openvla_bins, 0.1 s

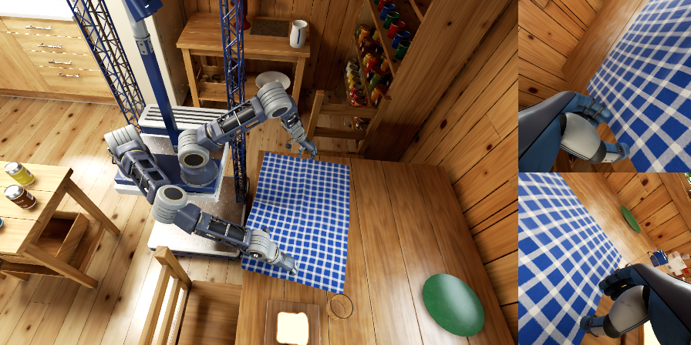R 98 364 1047, -2 59 81, 97 22 -13, 44, tips 12 11 104, 17 68 105, 3 68 105, -10 68 102. L 242 -84 1380, -3 59 81, -97 -21 12, 44, tips 13 -11 105, 17 -68 105, 4 -68 106, -10 -68 102. Camera 1116, 2 -59 -81

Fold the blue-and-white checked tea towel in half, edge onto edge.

129 128 128 128 128 128 142 128 128 128 128 128 128 128 128 128 128 128 128 129 128 128 128 128 128 140 128 128 128 128 128 128 128 128 128 128 128 128
